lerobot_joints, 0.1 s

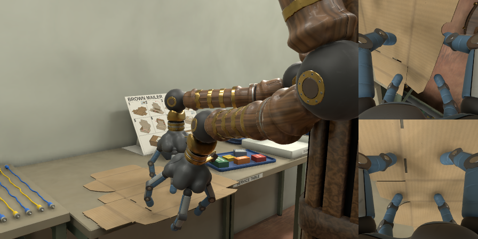R joints 2 10 -28 75 5 -84 -21, 568 -56 21, 1 1 -100, 70 71 1, 119, tips 0 -69 179, 70 0 179, 0 70 179, -69 0 179. L joints -2 -31 -16 107 -19 -52 78, 381 108 28, 45 0 -89, -51 -82 -26, 121, tips 0 72 179, 70 0 179, 0 -69 179, -70 0 179. Torso joints 640. Base. Camera -329 709 442, 74 -65 -17, -66 -75 0
{"right_j1.pos": 2.4, "right_j2.pos": 10.3, "right_j3.pos": -28.2, "right_j4.pos": 75.4, "right_j5.pos": 5.1, "right_j6.pos": -84.1, "right_j7.pos": -20.6, "right_grip.pos": 61, "right_thumb_x.pos": 0.0, "right_thumb_y.pos": -69.0, "right_thumb_z.pos": 179.1, "right_index_x.pos": 69.6, "right_index_y.pos": 0.4, "right_index_z.pos": 178.8, "right_middle_x.pos": -0.1, "right_middle_y.pos": 69.6, "right_middle_z.pos": 178.8, "right_ring_x.pos": -69.1, "right_ring_y.pos": -0.3, "right_ring_z.pos": 178.8, "left_j1.pos": -2.1, "left_j2.pos": -31.1, "left_j3.pos": -16.5, "left_j4.pos": 106.7, "left_j5.pos": -19.3, "left_j6.pos": -51.6, "left_j7.pos": 78.0, "left_grip.pos": 62, "left_thumb_x.pos": 0.0, "left_thumb_y.pos": 71.7, "left_thumb_z.pos": 178.7, "left_index_x.pos": 69.6, "left_index_y.pos": 0.0, "left_index_z.pos": 178.9, "left_middle_x.pos": 0.0, "left_middle_y.pos": -69.2, "left_middle_z.pos": 178.9, "left_ring_x.pos": -70.0, "left_ring_y.pos": -0.3, "left_ring_z.pos": 179.2, "t1.pos": 639.7, "forward.pos": 0.0, "left.pos": 0.0, "turn_left.pos": 0.0}

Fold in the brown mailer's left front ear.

{"right_j1.pos": 2.3, "right_j2.pos": 10.1, "right_j3.pos": -28.3, "right_j4.pos": 74.1, "right_j5.pos": 4.7, "right_j6.pos": -82.3, "right_j7.pos": -20.5, "right_grip.pos": 61, "right_thumb_x.pos": 0.0, "right_thumb_y.pos": -69.4, "right_thumb_z.pos": 178.8, "right_index_x.pos": 70.1, "right_index_y.pos": 3.2, "right_index_z.pos": 180.4, "right_middle_x.pos": -0.2, "right_middle_y.pos": 69.2, "right_middle_z.pos": 178.7, "right_ring_x.pos": -74.0, "right_ring_y.pos": 1.7, "right_ring_z.pos": 179.8, "left_j1.pos": -1.7, "left_j2.pos": -30.7, "left_j3.pos": -17.2, "left_j4.pos": 110.1, "left_j5.pos": -18.9, "left_j6.pos": -55.5, "left_j7.pos": 77.4, "left_grip.pos": 61, "left_thumb_x.pos": 0.0, "left_thumb_y.pos": 69.3, "left_thumb_z.pos": 178.5, "left_index_x.pos": 69.5, "left_index_y.pos": 0.0, "left_index_z.pos": 179.0, "left_middle_x.pos": 0.0, "left_middle_y.pos": -69.5, "left_middle_z.pos": 178.9, "left_ring_x.pos": -69.9, "left_ring_y.pos": -0.3, "left_ring_z.pos": 179.3, "t1.pos": 638.8, "forward.pos": -0.1, "left.pos": 0.0, "turn_left.pos": 0.0}
